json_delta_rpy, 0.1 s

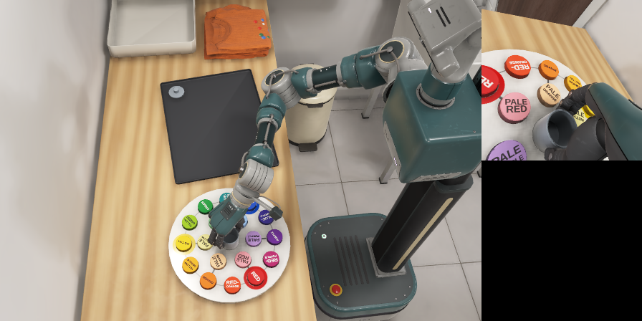R 519 89 47, 1 0 -100, 84 54 0, 45, tips 15 16 124, 24 77 125, 7 75 125, -10 43 56, -22 41 51. Base. Camera 532 599 1232, -5 -54 -84, -99 11 -1

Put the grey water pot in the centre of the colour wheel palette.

{"arm": {"grip": 0.48, "thumb": {"thumb_x": -1.3, "thumb_y": -15.4, "thumb_z": 1.8}, "index": {"index_x": 0.8, "index_y": 9.6, "index_z": 1.0}, "middle": {"middle_x": 0.2, "middle_y": 8.6, "middle_z": 1.9}}}
